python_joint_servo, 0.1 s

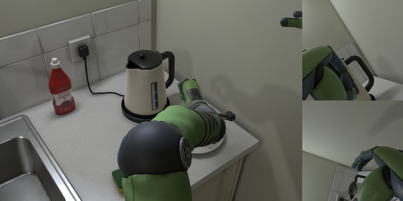R joints 27 -57 22 130 0 26 100, 381 -278 529, 92 38 -11, 33 -89 -32, 118, tips 15 -28 141, 23 110 144, 6 110 144. L joints -39 57 10 92 37 -51 -45, 678 -295 140, 64 -26 -72, -67 27 -70, 0, tips 22 -48 91, 15 -41 144, 6 -34 82. Torso joints 463. Camera 81 276 800, 62 -46 -63, -59 -81 0
right.servo_j([0.479, -0.997, 0.382, 2.266, 0.006, 0.461, 1.743])
right.gripper.move(0.118)
right.move_thumb(0.015, -0.028, 0.141)
right.move_index(0.023, 0.110, 0.144)
right.move_middle(0.006, 0.110, 0.144)
left.servo_j([-0.678, 0.990, 0.169, 1.605, 0.637, -0.889, -0.787])
left.gripper.move(0.000)
left.move_thumb(0.022, -0.048, 0.091)
left.move_index(0.015, -0.041, 0.144)
left.move_middle(0.006, -0.034, 0.082)
torso.move(0.463)

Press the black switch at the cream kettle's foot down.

right.servo_j([0.480, -0.998, 0.383, 2.266, 0.006, 0.461, 1.744])
left.servo_j([-0.708, 0.873, 0.184, 1.754, 0.690, -0.934, -0.790])
left.move_index(0.015, -0.042, 0.144)
left.move_middle(0.006, -0.033, 0.082)
